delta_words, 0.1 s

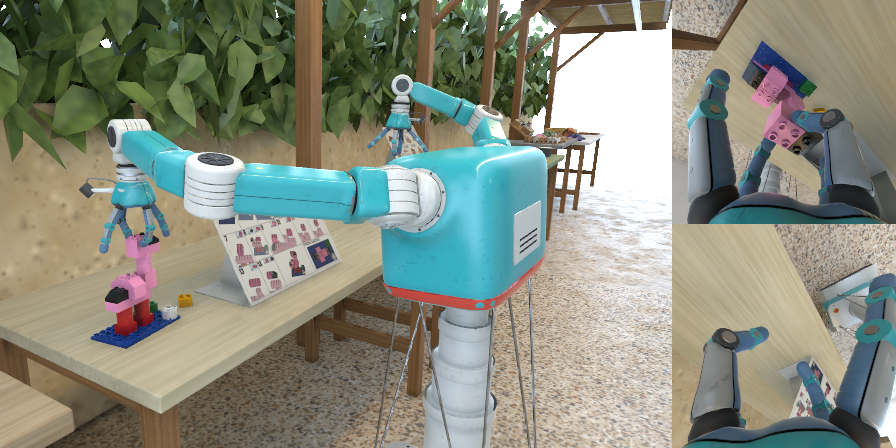R 207 163 1694, -3 100 1, -33 0 -94, 48, tips 0 -31 123, 96 0 109, 0 31 123, -96 0 109. L -411 288 1011, -2 100 0, -86 -2 52, 26, tips 0 20 122, 76 0 122, 0 -19 122, -75 0 122. Base. Camera 482, 0 24 97, 100 -1 0

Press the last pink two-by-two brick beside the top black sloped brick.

R right 0 close 1t500500500i500500500m500500500r500500500 L down 1 near 2 tipaway 0 open 2t500502500i500500500m500499500r500500500 B500500500
